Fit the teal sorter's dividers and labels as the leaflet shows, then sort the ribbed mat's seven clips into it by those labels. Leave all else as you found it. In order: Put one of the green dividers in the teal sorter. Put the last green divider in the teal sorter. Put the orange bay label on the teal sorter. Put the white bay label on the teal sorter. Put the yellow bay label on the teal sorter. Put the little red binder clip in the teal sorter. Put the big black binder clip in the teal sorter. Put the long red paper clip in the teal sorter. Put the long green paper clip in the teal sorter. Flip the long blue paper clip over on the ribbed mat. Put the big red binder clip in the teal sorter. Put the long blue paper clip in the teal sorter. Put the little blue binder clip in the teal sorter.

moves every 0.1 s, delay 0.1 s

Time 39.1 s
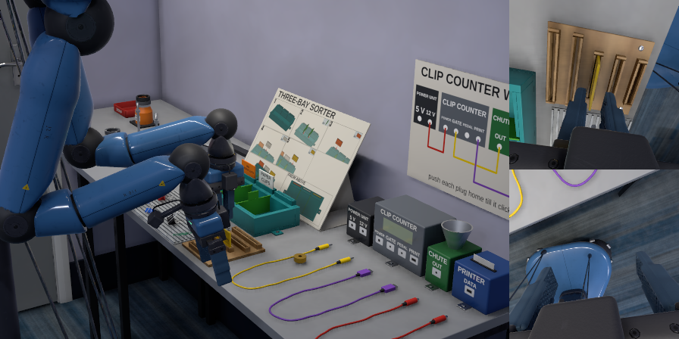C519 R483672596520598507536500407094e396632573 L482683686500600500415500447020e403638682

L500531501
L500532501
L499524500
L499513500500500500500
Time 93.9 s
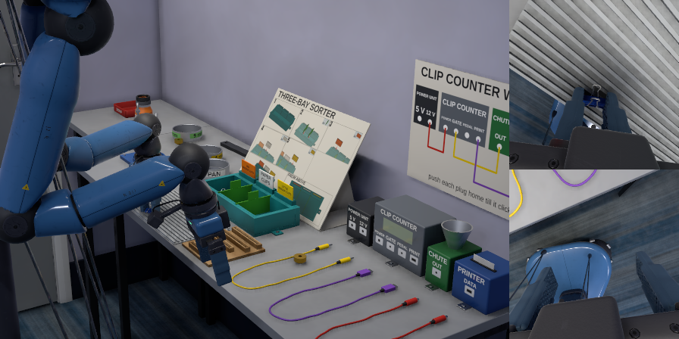C519 R483672596520598507536500407094e396632573 L431701737500600500589500454025e383638673

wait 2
L500487500
L500474500
L500470499
L500474499
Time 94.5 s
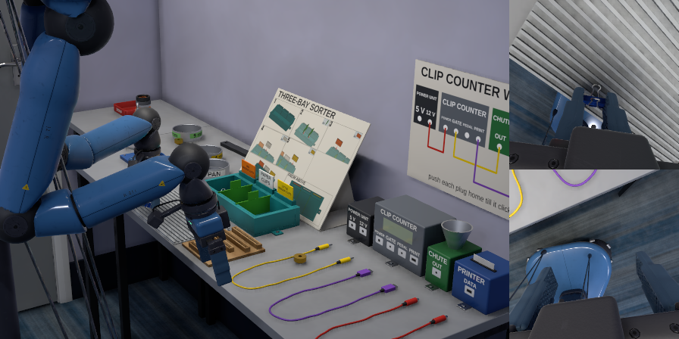C519 R483672597520598507536500407094e396632573 L431694737500600500589500454025e383638673

L500485500
hold
hold
hold
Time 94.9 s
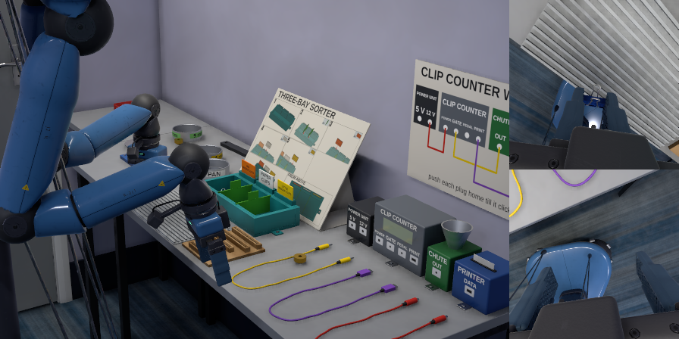C519 R483672596520598507536500407094e396632573 L431688737500600500589500454025e383638673

L518497497500504500500
L537494494500508500500
L549493492500510500500
L556493491500511500500
